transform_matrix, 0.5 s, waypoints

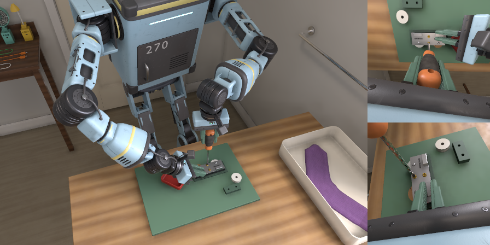R 489 -89 46, 15 75 -65, 98 -20 0, 10. L 468 -50 188, -1 1 -100, -41 -91 -1, 32. Base. Camera 993 -450 942, -61 35 -72, 51 86 -1
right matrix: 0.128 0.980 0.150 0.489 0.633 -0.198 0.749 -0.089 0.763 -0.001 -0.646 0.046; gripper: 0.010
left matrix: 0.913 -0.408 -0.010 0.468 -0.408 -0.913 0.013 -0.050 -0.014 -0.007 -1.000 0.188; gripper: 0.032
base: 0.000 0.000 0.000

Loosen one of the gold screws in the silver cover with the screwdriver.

right matrix: 0.130 0.980 0.151 0.489 0.633 -0.199 0.748 -0.089 0.763 -0.002 -0.646 0.046; gripper: 0.000
left matrix: 0.942 0.335 -0.014 0.469 0.335 -0.942 0.009 -0.051 -0.011 -0.013 -1.000 0.192; gripper: 0.000
